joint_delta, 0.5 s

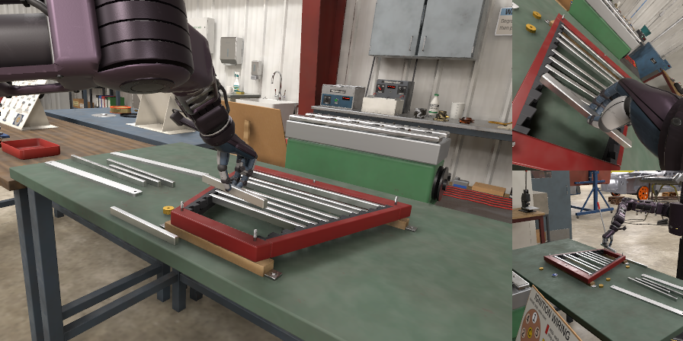R joints 102 31 -113 89 65 -53 67, 613 -91 113, 1 0 -100, 100 8 1, 7, tips 13 28 104, 20 48 106, 5 47 105, -9 36 47, -18 35 43. Torso joints 652. Base. Camera 212 -644 335, 62 74 -27, 78 -62 7

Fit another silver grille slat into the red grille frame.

R488574472552497583397493t501514495i499494498m499492496r500500500l500500501 B500500500
